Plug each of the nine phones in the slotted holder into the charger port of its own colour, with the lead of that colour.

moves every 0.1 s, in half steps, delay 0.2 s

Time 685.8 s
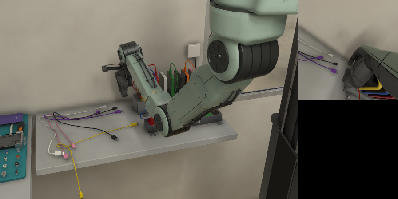C528 R470672576501600499474501596006t522539629i524574630m508553590r486548579e517640476

R500534500499498510500
R501518501
R503510500
hold
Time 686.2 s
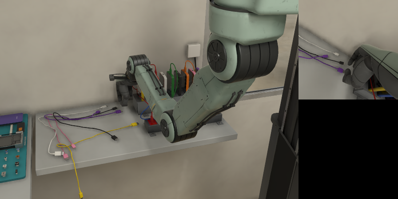C528 R468681575489599497470500595006t522539629i524574630m508553590r486548579e522644473

hold
hold
R493506496
R485512492
R474520487
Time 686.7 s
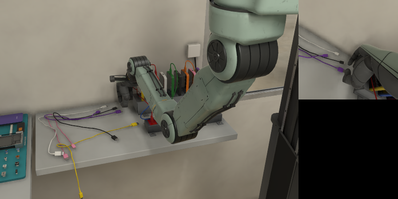C528 R468682575489599497470499595006t522539629i524574630m508553590r486548579e523644473

R465524485500502500500
R468526485
R478526489
R490520494
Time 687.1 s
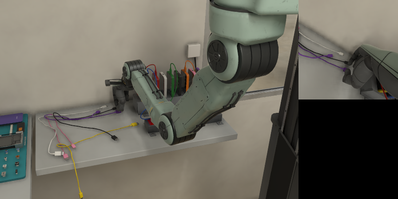C528 R463686573489599497471500596006t522539629i524574630m508553590r486548579e520645471

R499514499
R503508497
R504506490
R503508487
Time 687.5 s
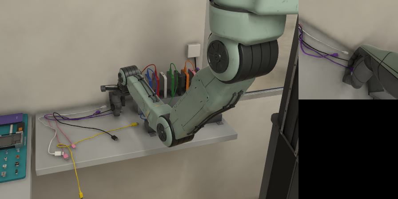C528 R460691571489599497471500596006t522539629i524574630m508553590r486548579e519645470

R505510488
R505510491497500500500
hold
hold
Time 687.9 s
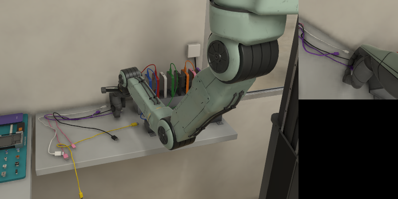C528 R460691570488599498471499596006t522539629i524575630m508553590r486548579e520647468

Rt500499500i500499500
Rt500502500i501496500
Rt500503500
Rt500504500i500496500
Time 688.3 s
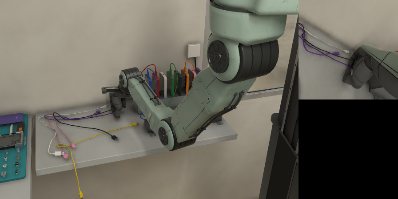C528 R461691569488599498471499596006t522538629i524575630m508553590r486548579e520647468

Rt500504500i500496501
Ri500497501
Rt500503500i501496501
Rt500503500i501496500
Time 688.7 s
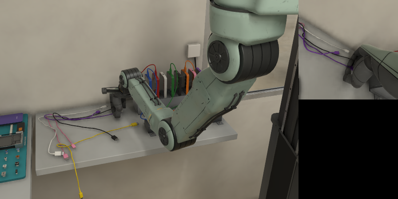C528 R461692569488599497471499596000t522542628i524569630m508553590r486548579e521647468

Rt500503500i500496500
Rt500503500i500496500
Rt500498500i500496500
Ri501496500
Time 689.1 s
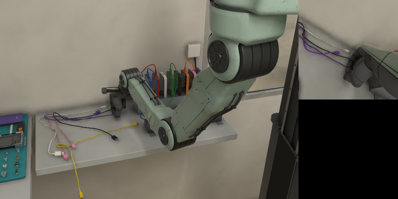C528 R461692569488599497471500596000t523546628i525565630m508553590r486548579e520647468

Ri501496499
Rt501511495i502492495m500500498r500500499
Rt503523488i504483487m500499496r500500496
Rt504531480i505475479
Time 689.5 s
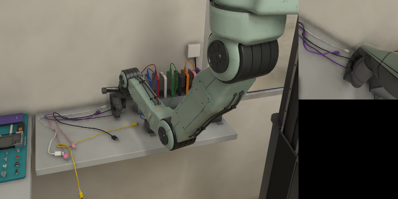C528 R461692569488599497471500596000t523544628i526561630m508553590r486548579e520647468

Rm500500496r500500496
Rt505530480m500500496r500500497
Ri506474478m500500496r500500497
Rm500500496r500501497
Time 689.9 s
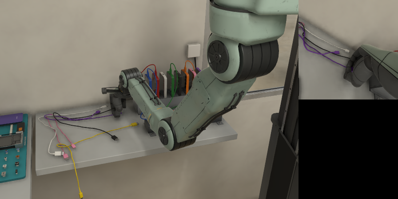C528 R461692569488599496471500596000t523547628i526561630m508552586r486548575e520647468

Rt505530479m500500496r500501497
Rm500500496r500501497
Rm500500496r500501497
Rm500501497r500501497
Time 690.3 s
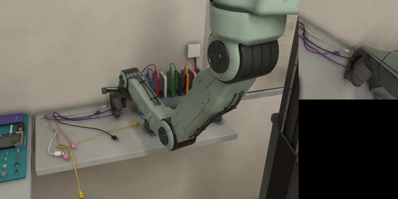C528 R461692569488599497471500596000t523548628i526561630m508552581r486549572e520647468

Rr500501498
R500498500m500501499r500502498
R500488500m500501499
R499474501t504528480i506474478
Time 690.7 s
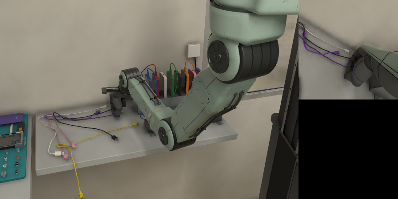C528 R461692569488599497471500596000t523548629i525561631m508553577r486550568e520647468

R500468500t504525483i506477481m500501498r500501499
R501478499t503521486i505480485m500501497r500501498
Rt502518489i504483488
Rt502515491i503485490m500500499r500500499
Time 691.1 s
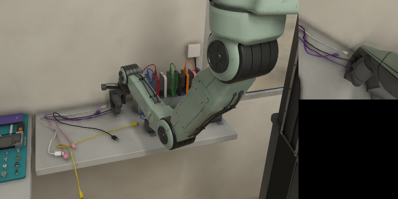C528 R461687569488599497471500596000t523548629i525561631m508554575r486552567e520647468

Rm500500501r500500501
Rm500499502
R500498500
Rr500499501
